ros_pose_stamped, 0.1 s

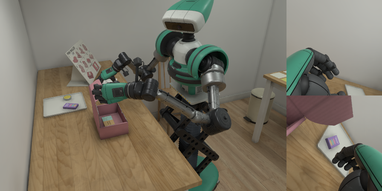R 464 -220 983, 5 -34 -94, 100 1 5, 70, tips 14 4 124, 21 89 126, 4 89 125, -13 90 122, -28 91 108. L 557 243 1212, 15 -95 -26, -99 -16 -1, 32, tips 15 -23 124, 21 -70 125, 4 -70 125, -13 -70 121, -27 -73 109. Base. Camera 685 1074 1605, -30 -83 -47, -94 35 -2
right_pose: {position: {x: 0.4639, y: -0.2196, z: 0.9826}, orientation: {x: 0.694, y: 0.698, z: -0.107, w: 0.141}}
right_gripper: {position: 0.0697}
right_thumb: {thumb_x: 0.0145, thumb_y: 0.0045, thumb_z: 0.1244}
right_index: {index_x: 0.0208, index_y: 0.0892, index_z: 0.1255}
right_middle: {middle_x: 0.0043, middle_y: 0.0891, middle_z: 0.1250}
right_ring: {ring_x: -0.0126, ring_y: 0.0896, ring_z: 0.1218}
right_little: {little_x: -0.0278, little_y: 0.0914, little_z: 0.1085}
left_pose: {position: {x: 0.5569, y: 0.2433, z: 1.2123}, orientation: {x: 0.602, y: -0.517, z: 0.465, w: 0.392}}
left_gripper: {position: 0.0323}
left_thumb: {thumb_x: 0.0153, thumb_y: -0.0230, thumb_z: 0.1244}
left_index: {index_x: 0.0212, index_y: -0.0705, index_z: 0.1252}
left_middle: {middle_x: 0.0044, middle_y: -0.0701, middle_z: 0.1252}
left_ring: {ring_x: -0.0130, ring_y: -0.0701, ring_z: 0.1212}
left_little: {little_x: -0.0270, little_y: -0.0725, little_z: 0.1093}
base: {forward: 0.0000, left: 0.0000, turn_left: 0.000}

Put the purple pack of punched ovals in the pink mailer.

right_pose: {position: {x: 0.4857, y: -0.2497, z: 0.9816}, orientation: {x: 0.647, y: 0.742, z: -0.098, w: 0.147}}
right_gripper: {position: 0.0700}
right_thumb: {thumb_x: 0.0146, thumb_y: 0.0042, thumb_z: 0.1243}
right_index: {index_x: 0.0208, index_y: 0.0892, index_z: 0.1248}
right_middle: {middle_x: 0.0044, middle_y: 0.0893, middle_z: 0.1250}
right_ring: {ring_x: -0.0126, ring_y: 0.0897, ring_z: 0.1218}
right_little: {little_x: -0.0278, little_y: 0.0913, little_z: 0.1087}
left_pose: {position: {x: 0.5572, y: 0.2434, z: 1.2122}, orientation: {x: 0.602, y: -0.517, z: 0.465, w: 0.392}}
left_thumb: {thumb_x: 0.0155, thumb_y: -0.0229, thumb_z: 0.1243}
left_index: {index_x: 0.0212, index_y: -0.0700, index_z: 0.1251}
left_middle: {middle_x: 0.0045, middle_y: -0.0701, middle_z: 0.1252}
left_ring: {ring_x: -0.0130, ring_y: -0.0697, ring_z: 0.1211}
left_little: {little_x: -0.0270, little_y: -0.0727, little_z: 0.1093}
base: {forward: -0.0001, left: 0.0000, turn_left: 0.000}
